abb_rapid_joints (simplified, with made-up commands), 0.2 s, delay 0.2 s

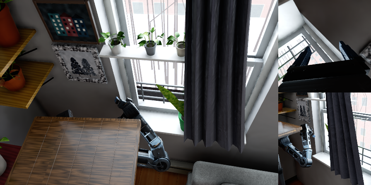R joints 94 68 -35 144 -76 88 -120, 612 -143 1148, 72 37 -59, 1 84 55, 94. Torso joints 239. Camera -244 -445 2310, 62 14 -77, 10 -99 -10
MoveAbsJ [94.3,67.9,-35.2,143.7,-75.6,88.0,-120.0], v10, fine, tool0;
g_MoveTo 94.0;
Set_torso [238.8];

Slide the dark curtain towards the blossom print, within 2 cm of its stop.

MoveAbsJ [101.0,54.1,-33.2,141.4,-78.8,83.2,-112.5], v300, fine, tool0;
